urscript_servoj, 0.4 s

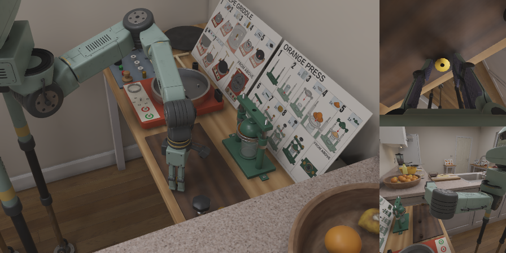R joints -36 105 94 120 78 79 -62, 609 -172 31, 0 0 -100, -35 -94 0, 42. Torso joints 608. Base. Camera 529 -994 947, 10 75 -65, 99 -12 1
servoj([-0.6279, 1.8373, 1.6408, 2.0946, 1.3676, 1.3775, -1.0831])
rq_move(166)
set_torso([0.608])
set_base([0.000, 0.000, 0.0000])

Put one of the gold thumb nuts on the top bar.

servoj([-0.6295, 1.8353, 1.6446, 2.0951, 1.3717, 1.3746, -1.0820])
rq_move(232)
